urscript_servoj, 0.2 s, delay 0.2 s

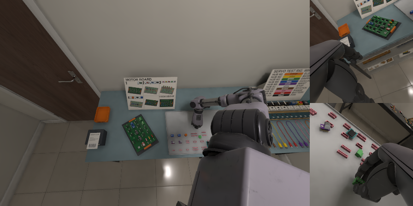R joints -46 53 88 90 -67 -139, 21 -490 37, 0 0 -100, -43 90 0, 9, tips 15 35 124, 21 59 125, 5 58 125, -11 40 61, -27 38 56. L joints 4 47 139 74 -100 -6, 346 280 370, -23 8 -97, -55 81 20, 96, tips 15 12 123, 26 -105 124, 5 -106 125, -16 -106 122, -40 -102 103. Torso joints 660. Base. Head -64 60. Camera 189 -60 936, 22 -45 -87, -90 -44 0
servoj([-0.8025, 0.9183, 1.5398, 1.5637, -1.1647, -2.4271]) # right
rq_move(232) # right
set_thumb([0.015, 0.035, 0.124]) # right
set_index([0.021, 0.059, 0.125]) # right
set_middle([0.005, 0.058, 0.125]) # right
set_ring([-0.011, 0.040, 0.061]) # right
set_little([-0.027, 0.038, 0.056]) # right
servoj([0.0615, 0.8159, 2.4302, 1.2965, -1.7456, -0.0988]) # left
rq_move(0) # left
set_thumb([0.015, 0.012, 0.123]) # left
set_index([0.026, -0.105, 0.124]) # left
set_middle([0.005, -0.106, 0.125]) # left
set_ring([-0.016, -0.106, 0.122]) # left
set_little([-0.040, -0.102, 0.103]) # left
set_torso([0.660])
set_base([0.000, 0.000, 0.0000])
set_head([-1.1178, 1.0489])

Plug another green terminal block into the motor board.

servoj([-0.9555, 1.0952, 1.6920, 1.7120, -1.0132, -2.3452]) # right
rq_move(255) # right
set_thumb([0.017, 0.054, 0.116]) # right
set_index([0.020, 0.048, 0.121]) # right
set_middle([0.005, 0.049, 0.121]) # right
set_ring([-0.011, 0.041, 0.057]) # right
set_little([-0.027, 0.039, 0.053]) # right
servoj([0.0624, 0.8156, 2.4297, 1.2962, -1.7464, -0.0993]) # left
set_base([0.000, 0.000, 0.0002])
